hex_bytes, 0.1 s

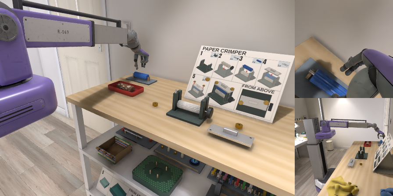R -45 321 1243, 0 100 0, 59 0 81, 51, tips 15 15 122, 23 80 123, 7 80 123, -8 31 78, -18 32 70. Base. Camera 421, 0 41 91, 100 -1 0

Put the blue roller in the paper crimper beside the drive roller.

7F88178308008008007667FF8178028008008008007F2800800800800800800800800800800
